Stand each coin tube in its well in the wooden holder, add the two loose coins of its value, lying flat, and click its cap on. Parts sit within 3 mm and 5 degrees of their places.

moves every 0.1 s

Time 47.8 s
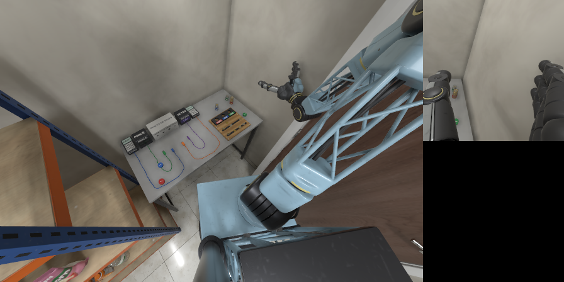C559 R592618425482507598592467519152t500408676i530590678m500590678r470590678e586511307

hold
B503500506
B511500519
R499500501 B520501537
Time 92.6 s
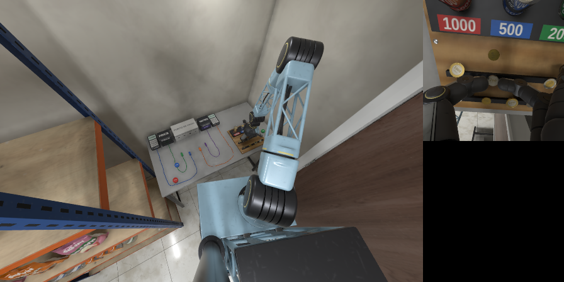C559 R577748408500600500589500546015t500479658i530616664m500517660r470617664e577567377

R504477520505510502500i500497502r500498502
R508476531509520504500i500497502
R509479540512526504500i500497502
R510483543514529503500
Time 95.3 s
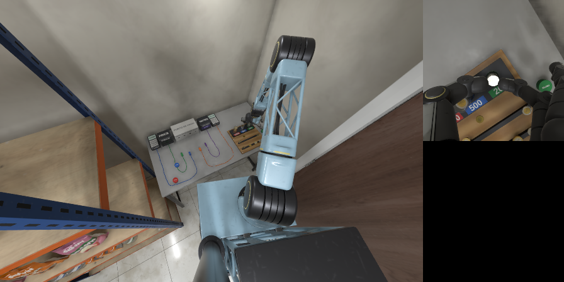C559 R584739443507594533598500480015t500480658i530605671m500517660r470609670e570567378

Rt500498500m500502500
Rt500496500i500508495m500505500r500507495
Rt500496500i500512492m500505500r500510492
Ri500513492
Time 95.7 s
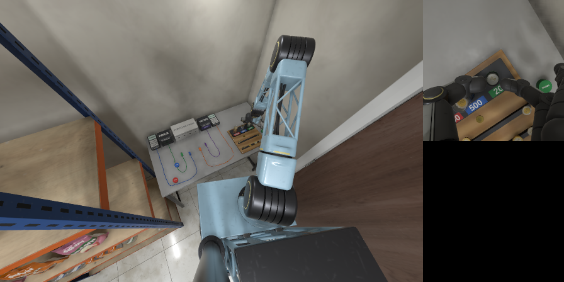C559 R584739443507594533598500480023t500476658i530613665m500522660r470616664e570567378

Ri500510493r500509492
R500499500t500498500i500508494m500501500r500507494
R500497500t500499500i500504496
R501493497i500505496
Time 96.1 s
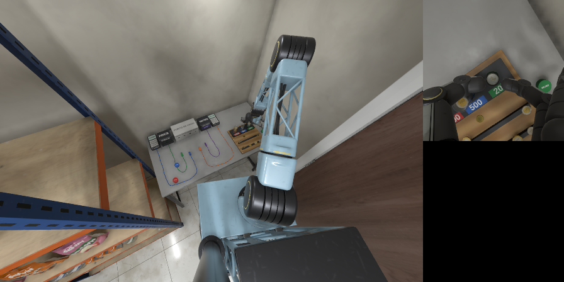C559 R584738443507594533598500480026t500475657i530621660m500523660r470624657e570566378

R504488491i500504496
R510489480497500501500
R517497467493500502500i500502498
R522507458488501503500
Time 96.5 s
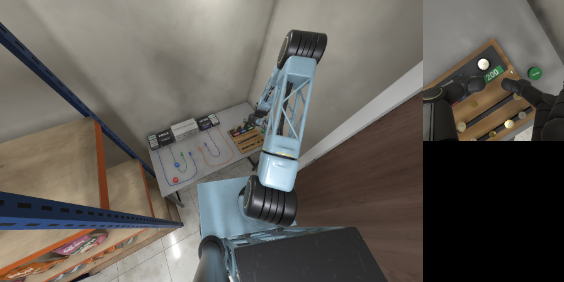C559 R589736433506596528598500479026t500474658i530625657m500523660r470624657e574562375

R525514453485501503500
R525516453484500503500
R524518454484500503500e529511496
R522517459487500503500e527512497
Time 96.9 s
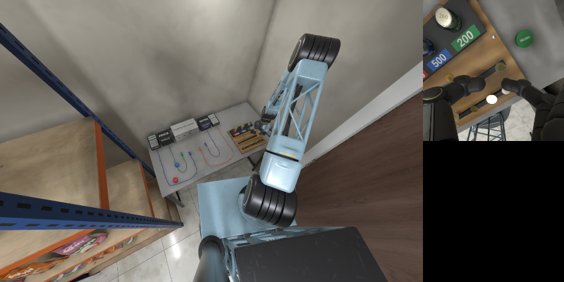C559 R598742414502600507598500478026t500474658i530625657m500523660r470624657e585564372

R518517465490500502500
R512515475494500502500
R507513485
R504510493
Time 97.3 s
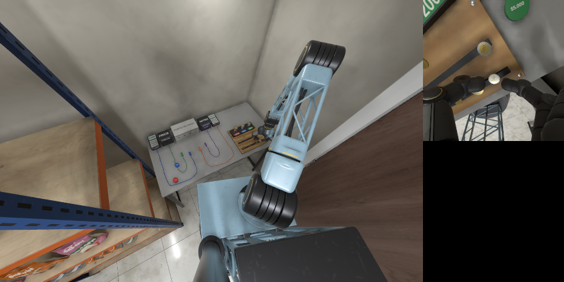C559 R603748405499600500598501478026t500474658i530625657m500523660r470624657e592569372

hold
R499501500
hold
hold
